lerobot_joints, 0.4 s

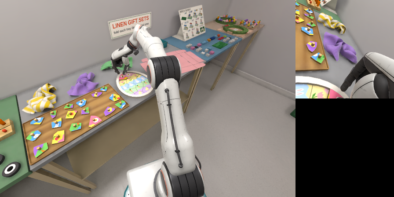R joints 5 42 57 16 87 -110, 770 82 67, 3 6 -100, 35 93 6, 6, tips 22 47 177, 22 86 178, 9 63 100, -13 58 89, -31 55 81. Torso joints 357. Base. Camera 18 131 583, 64 -21 -74, -31 -95 0
{"j1.pos": 5.5, "j2.pos": 41.9, "j3.pos": 56.9, "j4.pos": 15.5, "j5.pos": 87.0, "j6.pos": -109.9, "grip.pos": 4, "thumb_x.pos": 21.6, "thumb_y.pos": 47.1, "thumb_z.pos": 176.6, "index_x.pos": 22.5, "index_y.pos": 86.5, "index_z.pos": 178.0, "middle_x.pos": 9.3, "middle_y.pos": 62.5, "middle_z.pos": 100.1, "ring_x.pos": -13.4, "ring_y.pos": 57.9, "ring_z.pos": 88.7, "little_x.pos": -30.9, "little_y.pos": 55.3, "little_z.pos": 80.7, "t1.pos": 357.3, "forward.pos": 0.0, "left.pos": 0.0, "turn_left.pos": 0.0}

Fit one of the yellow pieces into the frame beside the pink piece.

{"j1.pos": -0.4, "j2.pos": 27.0, "j3.pos": 79.0, "j4.pos": 22.8, "j5.pos": 64.7, "j6.pos": -91.4, "grip.pos": 5, "thumb_x.pos": 21.6, "thumb_y.pos": 46.2, "thumb_z.pos": 176.6, "index_x.pos": 22.4, "index_y.pos": 87.0, "index_z.pos": 178.0, "middle_x.pos": 8.3, "middle_y.pos": 62.3, "middle_z.pos": 104.7, "ring_x.pos": -14.2, "ring_y.pos": 57.5, "ring_z.pos": 93.4, "little_x.pos": -29.7, "little_y.pos": 55.6, "little_z.pos": 84.2, "t1.pos": 357.3, "forward.pos": 0.0, "left.pos": 0.0, "turn_left.pos": 0.0}
